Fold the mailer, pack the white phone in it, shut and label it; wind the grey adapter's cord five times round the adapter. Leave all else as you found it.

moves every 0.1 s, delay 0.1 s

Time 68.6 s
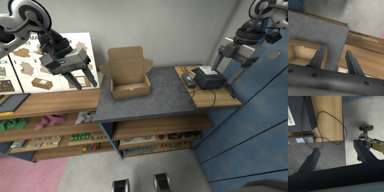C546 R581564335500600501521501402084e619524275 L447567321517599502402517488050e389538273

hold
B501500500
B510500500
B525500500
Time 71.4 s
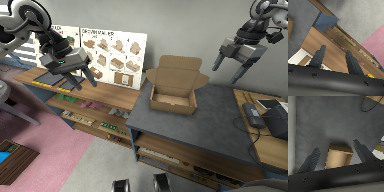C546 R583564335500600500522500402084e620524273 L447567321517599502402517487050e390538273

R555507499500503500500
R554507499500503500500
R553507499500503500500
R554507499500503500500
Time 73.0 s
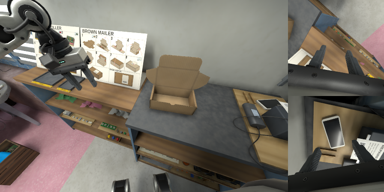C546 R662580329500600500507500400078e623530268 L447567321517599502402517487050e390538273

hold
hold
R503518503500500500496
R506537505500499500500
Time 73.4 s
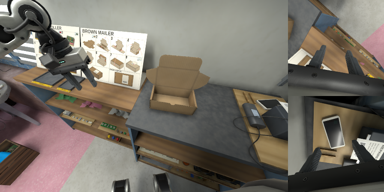C546 R662581329500600500507500400078e624530268 L447567321517599502402517487050e390538273

R504542503
R501537501
R500532500
R500527501
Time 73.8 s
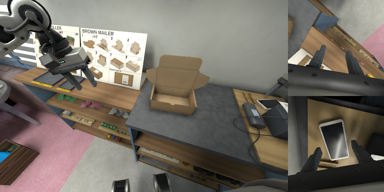C546 R664600330500600500507500400074e621536272 L447567321517599502402517488050e390538273

R500516501
hold
hold
R500500500500500500460
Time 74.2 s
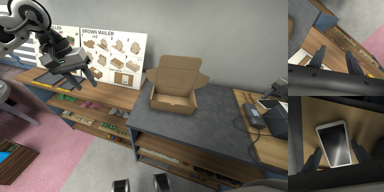C546 R664604330500600500507500400074e621537273 L447567321517599502402517487050e390538273

R500500500500500500460
R500500500500500500460
R500500500500500500490
R500500500500500500490
R500500500500500500490
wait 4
R500500499
hold
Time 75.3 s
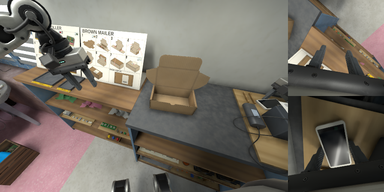C546 R664604330500600500507500400062e621537273 L447567321517599502402517487050e390538273

hold
hold
R498482501
R494465503500499500500
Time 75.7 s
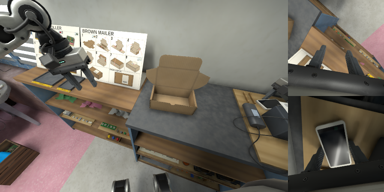C546 R663602330500600500507500400062e621536272 L447567321517599502402517487050e389538273

R484459505500498500500
R475463507500498500500
R467467509500498500500
R461470509500498501500
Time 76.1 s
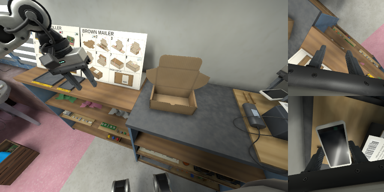C546 R653585333500600500510500401062e624531267 L447567321517599502402517487050e389538273

R457474508500498501500
R454478505500498500500
R451483502500497500500
R450487500
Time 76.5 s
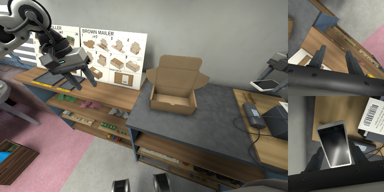C546 R634575335501600501514501401062e625530264 L447567321517599502402517487050e390538273

R449489499499498501500
R449489500499498501500e497493504
R448489500500497501500
R448488499
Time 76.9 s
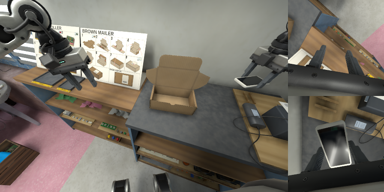C546 R611570335501600500517500401062e625528265 L447567321517599502402517487050e390538273

R449489499500498501500
R449489500499498501500
R449489499499498501500
R452489499500498500500
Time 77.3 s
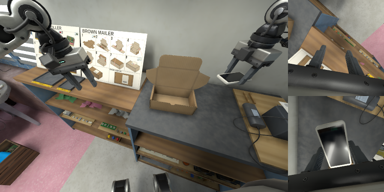C546 R592566335500600500520500402062e622526269 L447567321517599502402517487050e390538273

R471493499500498500500
R490497500
hold
hold
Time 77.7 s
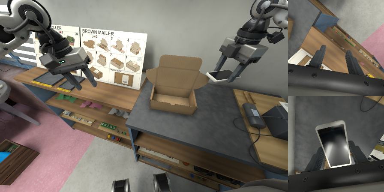C546 R581564334500600500522500402062e619524275 L447567321517599502402517488050e389538273

R488510486506511500500
R475520472511521500500
R468523473511521500500
R463522484508517500500
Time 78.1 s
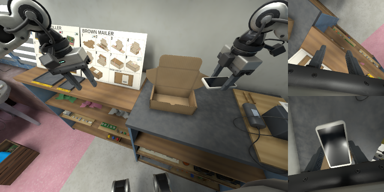C546 R574569327502599510502510401062e622526270 L447566321517599502402517488050e389538273

R458522496506514501500e489496520
R455521503505510501500e482494530
R453517507504507501500e476495536
R452515509503505501500e469496539
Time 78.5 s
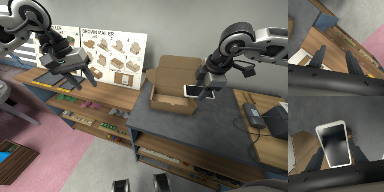C546 R556579326504598519484519403062e618526278 L447567321517599502402517487050e390538273

R452512511
R455509511
R471504507
R490501502
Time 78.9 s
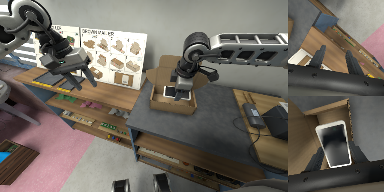C546 R536584330504598520481521404062e603525294 L447567321517599502402517487050e390538273

hold
hold
R501520504496500501500
R502539508493500501500
